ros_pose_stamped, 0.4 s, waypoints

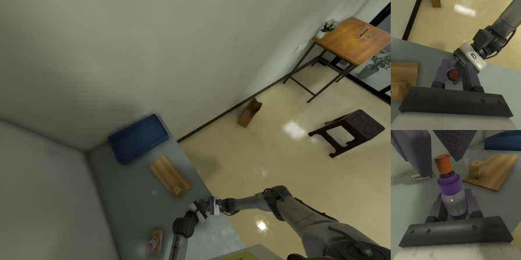R 174 -41 53, 26 96 -9, 97 -26 0, 38. L 175 -50 142, 32 -65 -69, -90 -44 0, 32. Base. Camera 220 -14 986, 43 -10 -90, -23 -97 0
right_pose: {position: {x: 0.1735, y: -0.0412, z: 0.0530}, orientation: {x: -0.585, y: -0.448, z: -0.536, w: 0.412}}
right_gripper: {position: 0.0379}
left_pose: {position: {x: 0.1749, y: -0.0499, z: 0.1420}, orientation: {x: 0.780, y: -0.486, z: 0.335, w: 0.208}}
left_gripper: {position: 0.0320}
base: {forward: 0.0000, left: 0.0000, turn_left: 0.000}

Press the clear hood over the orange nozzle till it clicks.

right_pose: {position: {x: 0.1734, y: -0.0413, z: 0.0529}, orientation: {x: -0.585, y: -0.448, z: -0.537, w: 0.411}}
right_gripper: {position: 0.0009}
left_pose: {position: {x: 0.1916, y: -0.0231, z: 0.1720}, orientation: {x: 0.810, y: -0.449, z: 0.327, w: 0.189}}
left_gripper: {position: 0.0450}
base: {forward: -0.0004, left: -0.0001, turn_left: 0.000}
